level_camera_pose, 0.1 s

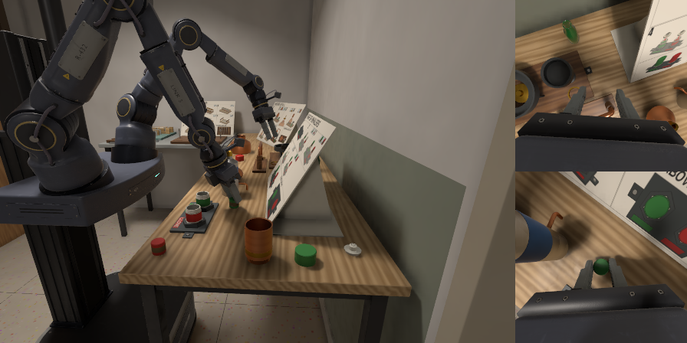R -72 303 700, 32 91 25, 63 0 -78, 28. L 61 179 1067, 36 91 -20, -48 0 -88, 53. Base. Camera 337, 0 30 95, 100 0 0
R482576425532591525563500422028 L515545517536591480452500412053 B500500500

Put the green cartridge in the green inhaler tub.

R482575425532591525563500422000
